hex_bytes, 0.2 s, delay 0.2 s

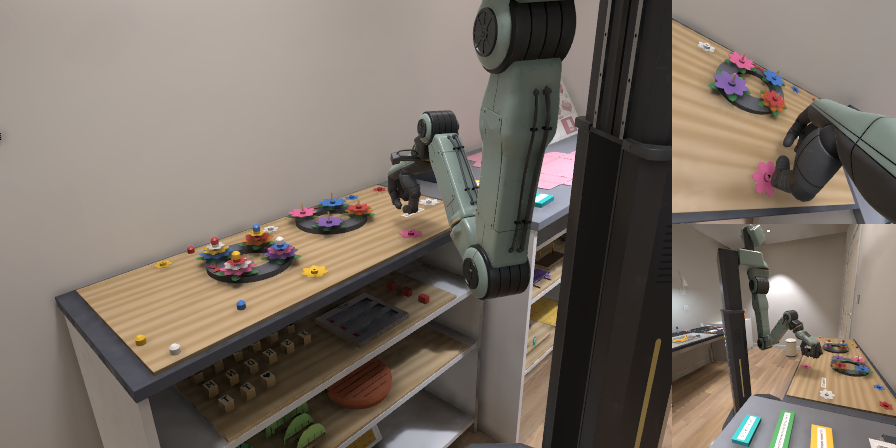R 143 446 1195, -1 100 1, -34 -1 94, 8, tips 22 37 129, 24 76 131, 8 53 89, -13 48 80. Base. Camera 514, -2 37 93, 100 6 0

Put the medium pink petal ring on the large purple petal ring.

7F67E6816800800800ED9800800800800800800800800800800800800800800800
